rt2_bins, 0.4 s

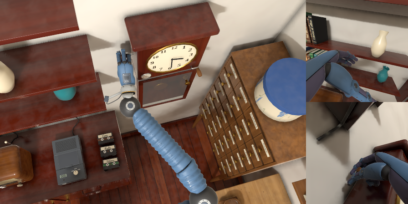R 851 -519 1555, 91 -13 -40, 40 -6 92, 12, tips 15 28 144, 23 55 142, 6 55 142, -9 30 68. L 481 13 1757, 45 -66 -60, -86 -51 -9, 116, tips 15 27 139, 23 -111 142, 6 -111 142, -11 -111 137. Camera 235 -447 2622, 33 -13 -93, -26 -96 4

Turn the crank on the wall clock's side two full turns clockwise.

0 136 129 148 128 128 128 229 128 128 128 128 128 128 128 128 128 128 129 129 129 128 128 128 128 128 0 128 128 128 128 128 128 128 128 128 128 128 128
